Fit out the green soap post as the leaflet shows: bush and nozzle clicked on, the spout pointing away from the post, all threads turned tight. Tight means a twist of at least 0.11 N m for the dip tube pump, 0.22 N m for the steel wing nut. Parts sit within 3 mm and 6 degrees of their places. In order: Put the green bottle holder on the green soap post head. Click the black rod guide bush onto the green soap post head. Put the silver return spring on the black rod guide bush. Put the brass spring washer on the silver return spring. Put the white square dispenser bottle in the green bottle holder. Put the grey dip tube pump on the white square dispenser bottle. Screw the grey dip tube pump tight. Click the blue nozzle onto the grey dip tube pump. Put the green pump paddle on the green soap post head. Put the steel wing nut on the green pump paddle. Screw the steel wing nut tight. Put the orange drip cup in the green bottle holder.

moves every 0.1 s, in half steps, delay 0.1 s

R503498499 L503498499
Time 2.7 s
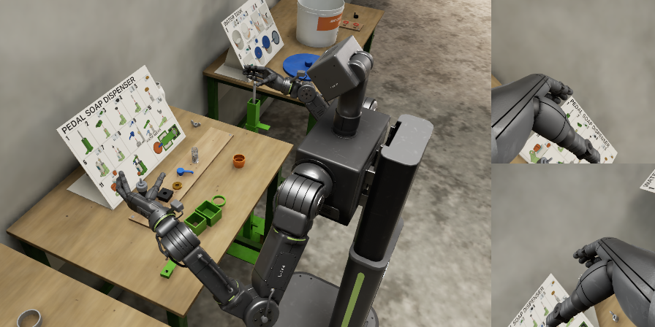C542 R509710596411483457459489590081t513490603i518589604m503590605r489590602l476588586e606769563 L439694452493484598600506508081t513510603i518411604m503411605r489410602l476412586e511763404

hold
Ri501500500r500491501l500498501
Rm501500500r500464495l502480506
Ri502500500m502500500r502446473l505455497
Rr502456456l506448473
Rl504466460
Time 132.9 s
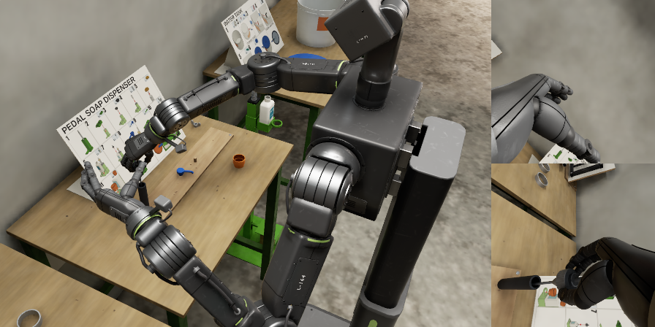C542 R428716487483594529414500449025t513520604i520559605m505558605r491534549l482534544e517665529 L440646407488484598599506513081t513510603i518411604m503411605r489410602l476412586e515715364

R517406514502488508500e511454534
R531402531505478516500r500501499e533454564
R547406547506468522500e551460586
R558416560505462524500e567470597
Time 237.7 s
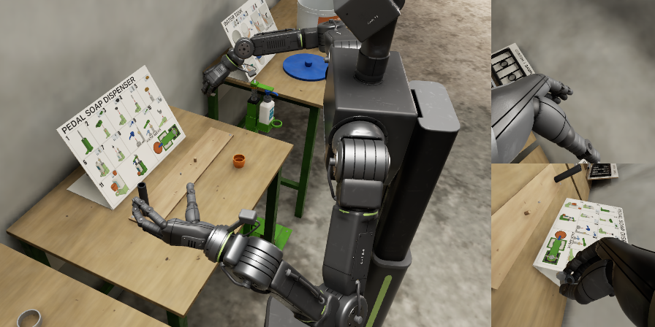C542 R472726595463589528435497424009t513527605i521548606m505549605r491535547l482535542e575672599 L465647391455484588588505547081t513510603i518411604m503411605r489410602l476412586e553714377

B467459501
B462454501
B460451500
B460449500
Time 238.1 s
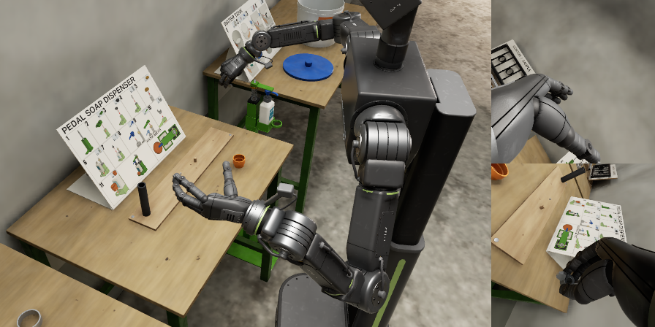C542 R489725610462588528435496424009t513527605i521548606m505549605r491535547l482535542e591671614 L484646406455484588588506547081t513510603i518411604m503411605r489410602l476412586e568714392

B461450501
B464454501
B468460501
B473467500
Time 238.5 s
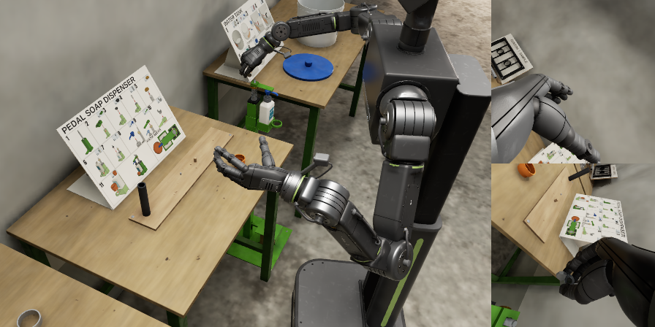C542 R505726628462589527435496424009t513527605i521548606m505549605r491535547l482535542e609671633 L499646424454484588588506547081t513510603i518411604m503411605r489410602l476412586e587714411

B480476500
B489486500
hold
hold
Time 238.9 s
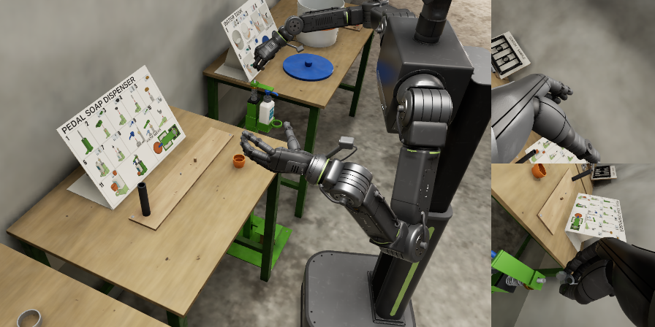C542 R518726640462588527435495424009t513527605i521548606m505549605r491535547l482535542e619671643 L513645436454484587588507547081t513510603i518411604m503411605r489410602l476412586e597714421

hold
hold
hold
hold
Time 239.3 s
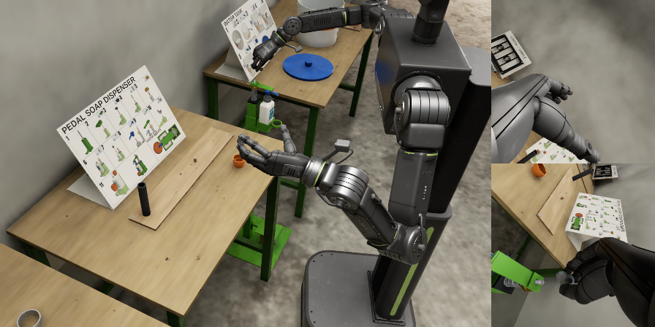C542 R516726639463589528435496424009t513527605i521548606m505549605r491535547l482535542e619671643 L510646435454484587588506547081t513510603i518411604m503410605r489410602l476412586e597714421

hold
hold
hold
hold
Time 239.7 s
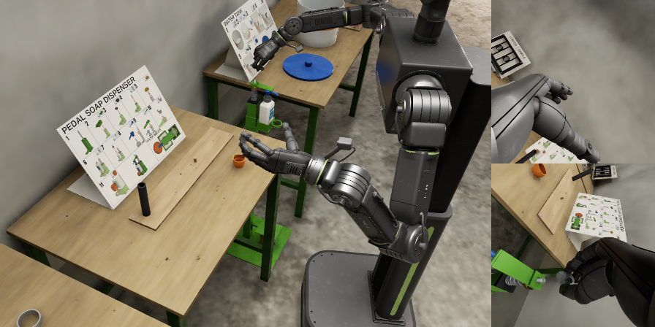C542 R517726640462588527435496424009t513527605i521548606m505549605r491535547l482535542e619671643 L511646435454484587588506547081t513510603i518411604m503411605r489410602l476412586e597714421

hold
hold
hold
R500500500496500495500i498490496m500493497r500501500
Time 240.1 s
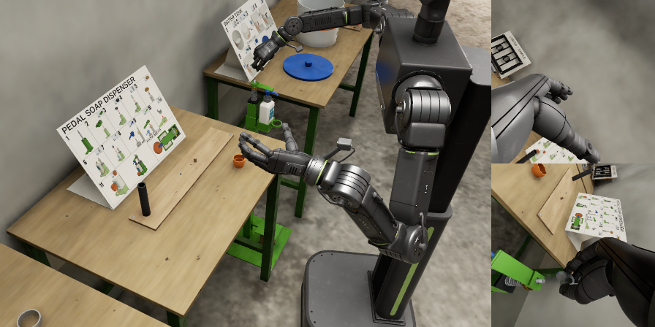C542 R517726640462588527435496424009t513527605i521548606m505549605r491535547l482535542e619671643 L511646435454484587588506547081t513510603i518411604m503411605r489410602l476412586e597714421

R497502501492500489500
R495506502486500481500
R492508502481500473500
R491510504476500469500
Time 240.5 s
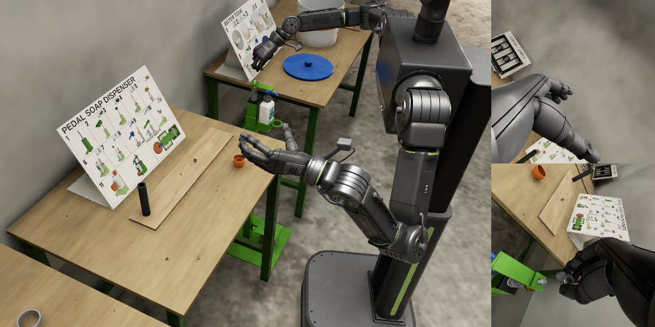C542 R516726640465590525435496424009t513527605i521548606m505549605r492536547l482535542e617674643 L511646435454484587588506547081t513510603i518411604m503410605r489410602l476412586e597714421

R489510503474500465500
R490512501474500465500
R490512501474500465500
R491516500476500469500e429516479
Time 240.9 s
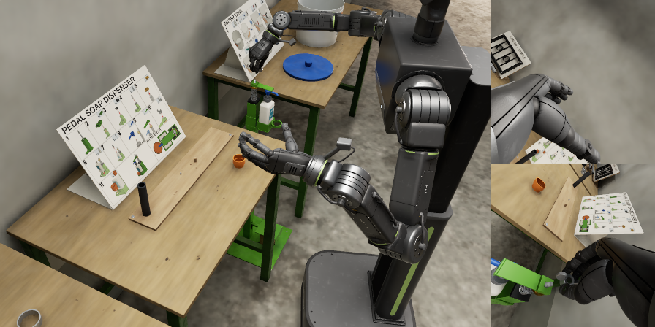C542 R515729640485598510434498425009t513526605i521548606m505549605r492536547l482535542e607680640 L511646435454484587588506547081t513510603i518411604m503410605r489410602l476412586e597714421

R491520500482500474500e436506483
R494528499489500483500e455504486
R497530501
R500524500
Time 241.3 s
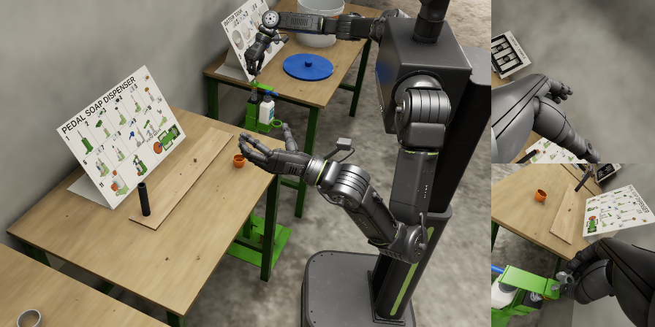C542 R514733640500600499434499425009t513526605i521548606m505549605r492536547l482535542e597682637 L511646435454484587588506547081t513510603i518411604m503411605r489410602l476412586e597714421

hold
hold
hold
hold
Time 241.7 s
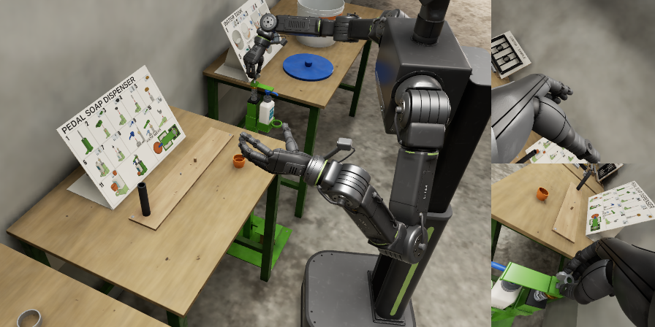C542 R514736640502600498434499425009t513526605i521548606m505549605r492536547l482535542e595683636 L511646435454484587588506547081t513510603i518411604m503410605r489410602l476412586e597714421

R501500498501504503500
R501502498501508503500
R501504498501510503500
R501504498501510503500
R501504498
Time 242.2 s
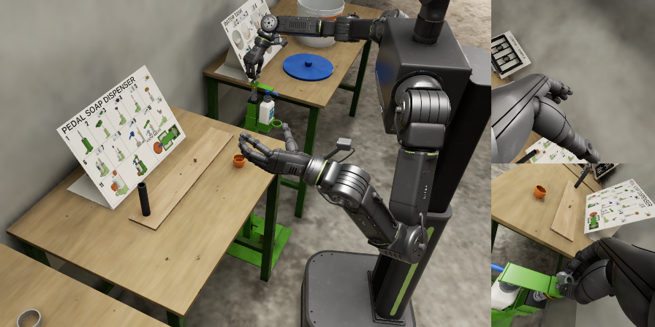C542 R513736640501600498432499426009t513526605i521548606m505549605r492536547l482535542e596684636 L511646435454484587588506547081t513510603i518411604m503411605r489410602l476412586e597714421

R501504498
R503502499
R503502502
R502500501
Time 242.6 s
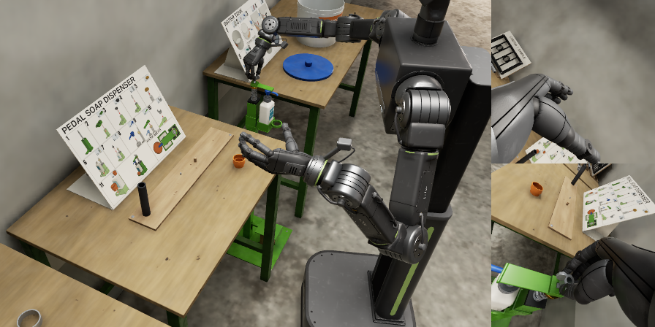C542 R513737640500600498430499429009t513526605i521548606m505549605r492536547l482535542e597684636 L511646435454484587588506547081t513510603i518411604m503411605r489410602l476412586e597714421

hold
R499498497
R500498496
Rt503516495i497490496
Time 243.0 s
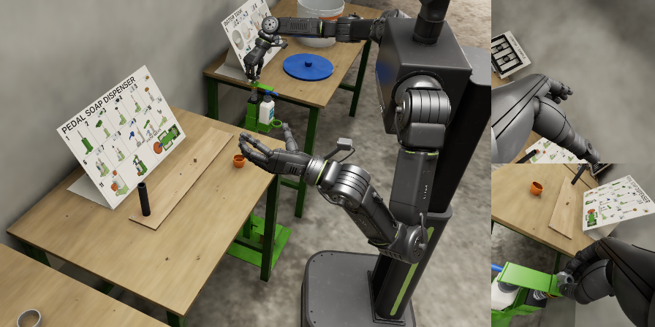C542 R513737640500600498430499429009t513526605i521548605m505548605r492536547l482535542e597684636 L511646435454484587588506547081t513510603i518411604m503410605r489410602l476412586e597714421

R503500495
R505500496
hold
R504498500
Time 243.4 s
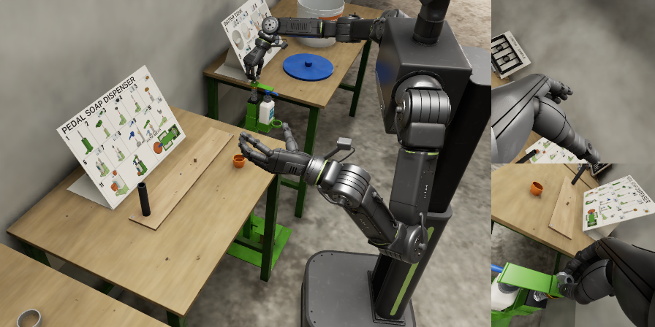C542 R513738640500600498430499429009t513526605i521547605m505548605r492536547l482535542e597684636 L511646435454484587588506547081t513510603i518411604m503410605r489410602l476412586e597714421

hold
R503500499
R501502498
R501504498
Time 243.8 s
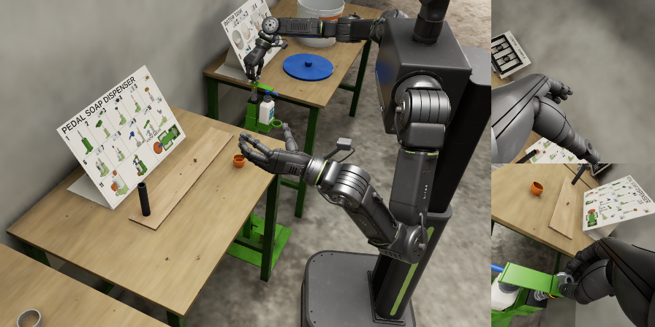C542 R513738640500600498430499429009t513526605i521547605m505548605r492536547l482535542e597684636 L511646435454484587588506547081t513510603i518411604m503411605r489410602l476412586e597714421

R501504498
hold
hold
hold
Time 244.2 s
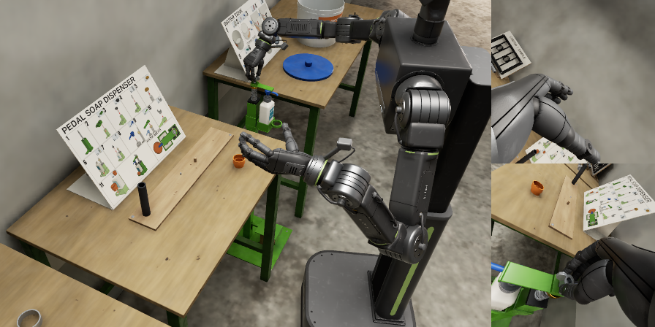C542 R513739640500600498430499429009t514526605i521547605m505548605r492536547l482535542e597685636 L511646435454484587588506547081t513510603i518411604m503411605r489410602l476412586e597714421

R503504499
R503508499
hold
hold
hold
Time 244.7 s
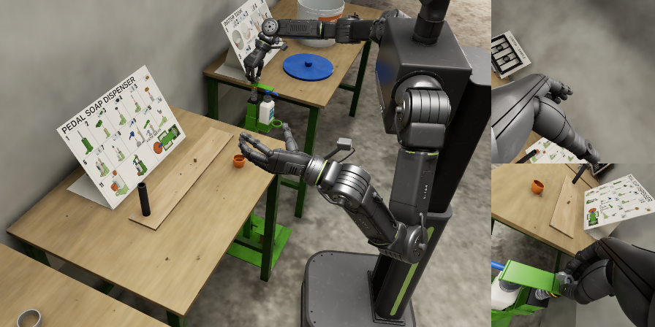C542 R513739640500600498430499429009t514526605i521547605m505548605r492536547l482535542e597685636 L511646435454484587588506547081t513510603i518411604m503411605r489410602l476412586e597714421

R501502498500520500500
R501502498500544500500
R502502501501580498500
R503502504501610498500
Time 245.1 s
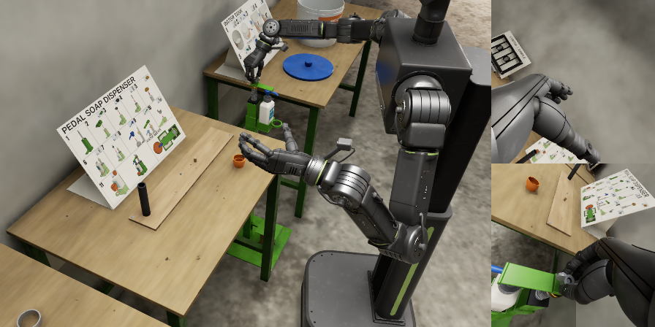C542 R513740640500600499424499435009t513526605i521547605m505548605r492536547l482535542e599685637 L511646435454484587588506547081t513510603i518411604m503410605r489410602l476412586e597714421

R502502501500626500500e562474521
R503502499498628503500e545502505
R500500500499612506500
R502500501501590507500t505516494
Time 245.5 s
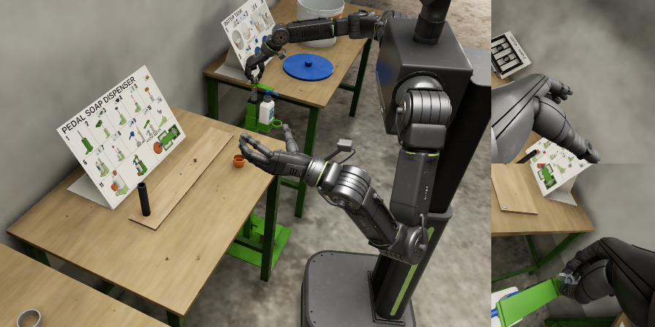C542 R514740640502600500400502494009t513526605i521547605m505549605r492536547l482535542e609681640 L511646435454484587588506547081t513510603i518411604m503411605r489410602l476412586e597714421

R502500501502560505500
hold
R500500500501514503500
hold
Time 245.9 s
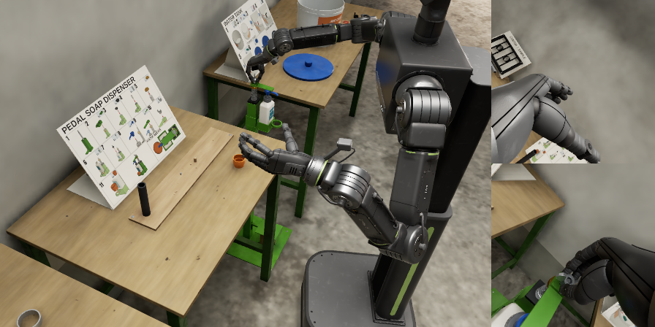C542 R514740640499600500406499533009t513526604i521547605m506548605r492536547l482535542e611685638 L511646435454484587588506547081t513510603i518411604m503411605r489410602l476412586e597714421

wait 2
Rt503510497i498494498m500497499
Rt500502500i500499500m500499500
R502500501t500499500i500501500m500501500
Rt500499500i500502500m500502500
Rt501499500i500503500m500503500
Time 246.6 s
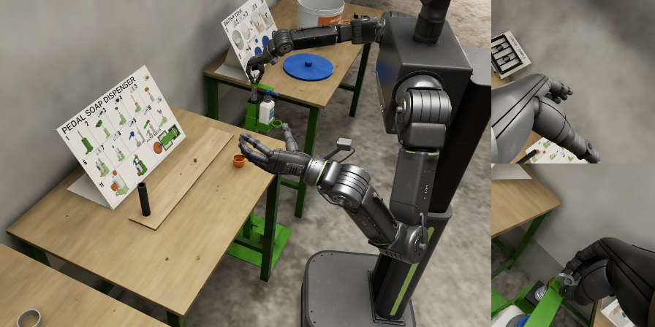C542 R513740641498600500406498535011t513524605i521548606m506548605r492536547l482535542e611685638 L511646435454484587588506547081t513510603i518411604m503410605r489410602l476412586e597714421

Rt501498500i500503500m500503500
Rt500493500i500510500m500509500r500499502l500499502
Rt500490500i499513500m500512500r500499503
Rt499493500i499510500m500510500r500498506l501498505
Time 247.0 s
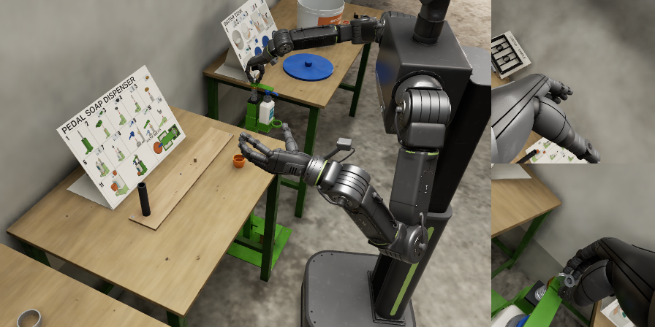C542 R513740641498600500406498535019t513521605i521552606m506553605r492536547l482535543e611685638 L511646435454484587588506547081t513510603i518411604m503411605r489410602l476412586e597714421

Rt500498500l500500503
Rr500500503l500500502
Rt500501500r500500502l500500501
R501492498r500500502l500500501
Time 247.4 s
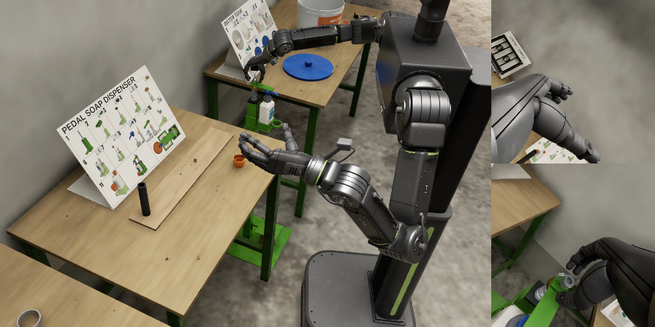C542 R513740641498600500406498535034t513515605i520562606m506563605r492534553l481534547e611685638 L511646435454484587588506547081t513510603i518411604m503410605r489410602l476412586e597714421

R501476498l500500501
R501462498500502500500l500500501
R501460498501508503500r500500501l500500501
R501466498502516508500l501499502
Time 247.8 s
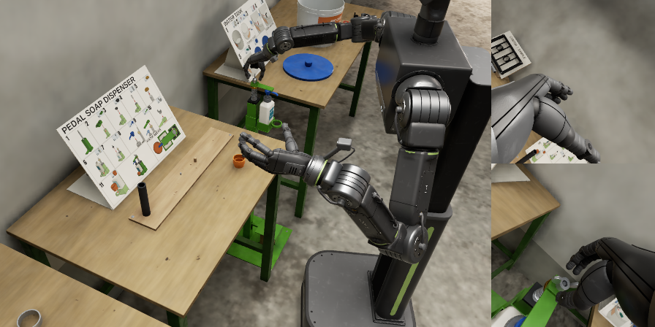C542 R513737641498600500407498536034t513516605i520562606m506563605r492534555l481534548e611684639 L511646435454484587588506547081t513510603i518411604m503411605r489410602l476412586e597714421

R500476500506526515500
R498482499507534520500
R498488499508540523500
R498490499510542524500
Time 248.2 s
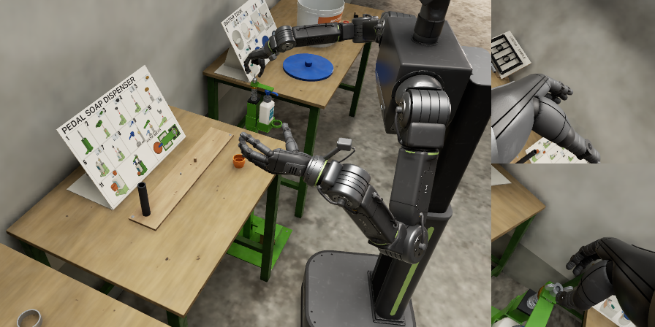C542 R513732641490599504413490549034t513516605i520562606m506563605r492534555l482533550e612684638 L511646435454484587588506547081t513510603i518411604m503411605r489410602l476412586e597714421

R497492501510542524500
R496494500510542524500
R496496500510538524500
R497498498509534521500
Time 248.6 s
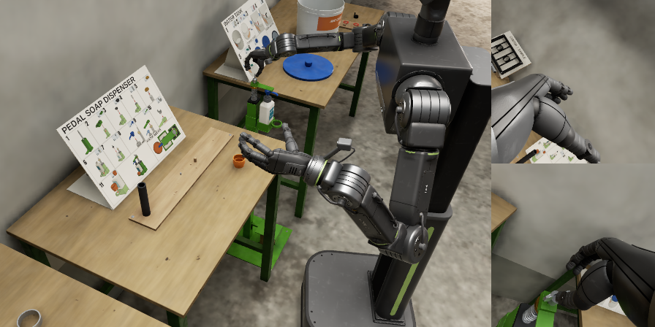C542 R511731641479597512429476567034t513516605i520562606m506563605r492534555l482533550e612692634 L511646435454484587588506547081t513510603i518411604m503411605r489410602l476412586e597714421

R498498499507526516500
R499498497504518509500
R501498498
hold
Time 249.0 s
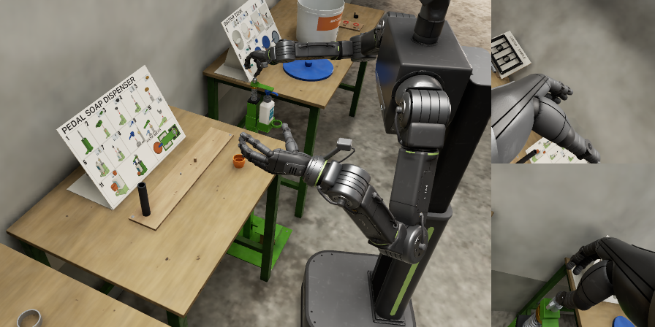C542 R511731641474595519442469575034t513516605i520562606m506563605r492534555l482533550e611698630 L511646435454484587588506547081t513510603i518411604m503411605r489410602l476412586e597714421

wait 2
Rt501501500i500502500
Rt519508500i501512500m500508502r500500502
Rt538527491i502533494m500522502r499502521l500498508
Rt543545477i502546485m499550492r496531544l495513531
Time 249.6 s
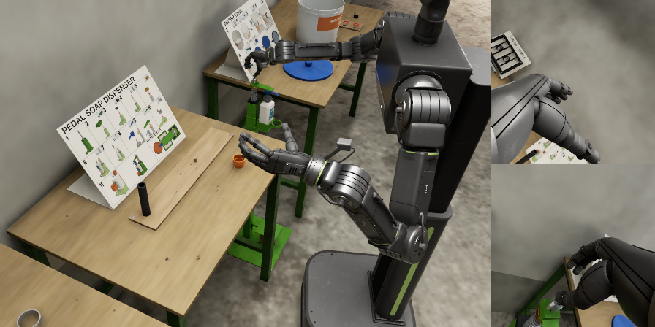C542 R511731641474594520443468576035t517517605i520565606m506564606r492534556l482533550e611699629 L511646435454484587588506547081t513510603i518411604m503411605r489410602l476412586e597714421

R502498501t525555464i501541480m498552484r493575533l487545535
Rt497550465i500523485m498541480r495581508l484565517
Rt488530477i500510491l487558493
Rt493511492i499502498l495531486
